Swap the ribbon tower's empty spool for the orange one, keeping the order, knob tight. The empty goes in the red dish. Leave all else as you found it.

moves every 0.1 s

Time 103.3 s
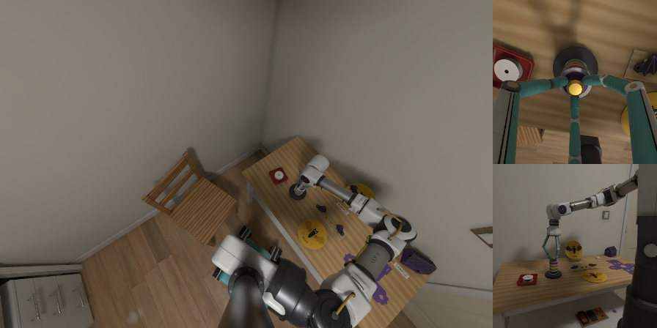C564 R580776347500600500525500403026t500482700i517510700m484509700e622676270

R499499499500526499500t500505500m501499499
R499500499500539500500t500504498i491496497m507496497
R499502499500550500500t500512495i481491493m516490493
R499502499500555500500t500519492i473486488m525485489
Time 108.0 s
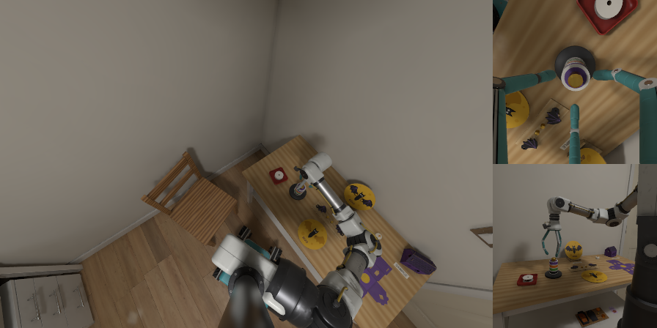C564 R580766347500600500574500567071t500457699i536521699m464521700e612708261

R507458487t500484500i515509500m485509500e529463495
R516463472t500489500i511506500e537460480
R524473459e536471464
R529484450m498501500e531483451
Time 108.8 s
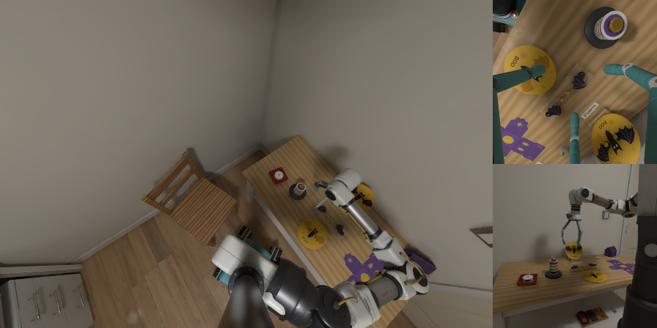C564 R598752318500600501574499567100t500444700i549528699m451528700e631692236

R517497470
R508498483
hold
hold
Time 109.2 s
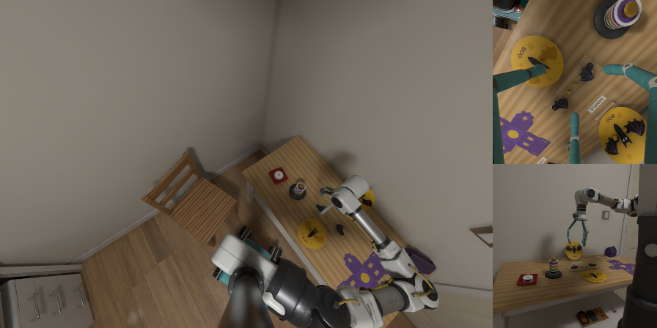C564 R601752312500600501574500567100t500444700i549528699m451528700e633690227

hold
hold
hold
hold
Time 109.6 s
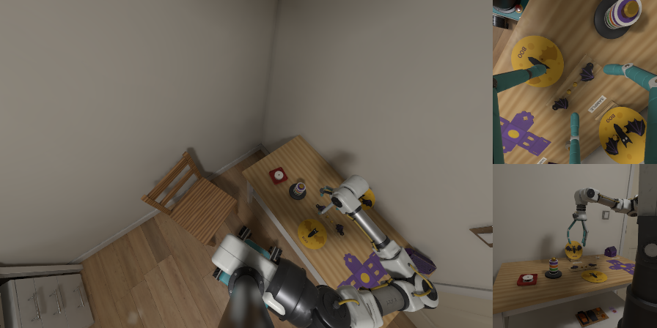C564 R601752312500600500574500567100t500444700i549528699m451528700e633690227

hold
hold
hold
hold
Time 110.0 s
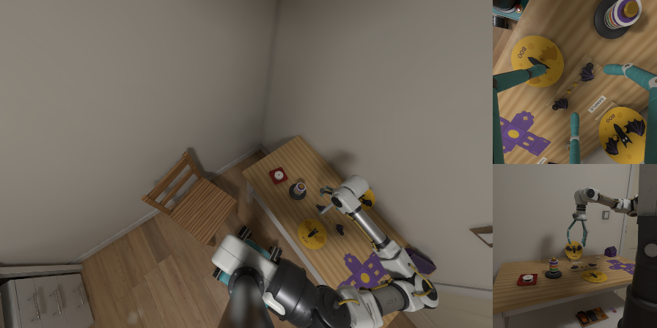C564 R601752312500600500574500567100t500444700i549528699m451528700e633690227

done
